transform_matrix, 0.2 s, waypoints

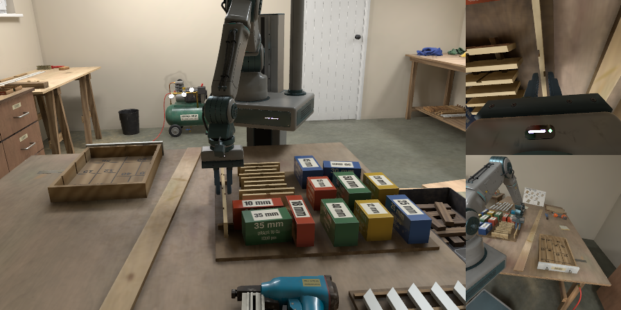R 607 142 38, -1 0 -100, 46 -89 0, 19. Base. Camera 1479 576 485, -86 -39 -34, -41 91 -3
matrix: 0.889 0.457 -0.008 0.607 0.457 -0.889 -0.003 0.142 -0.009 -0.001 -1.000 0.038; gripper: 0.019
base: 0.000 0.000 0.000

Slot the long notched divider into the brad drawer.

matrix: 0.889 0.457 -0.004 0.607 0.457 -0.889 0.003 0.142 -0.002 -0.004 -1.000 0.038; gripper: 0.000
base: 0.000 0.000 0.001
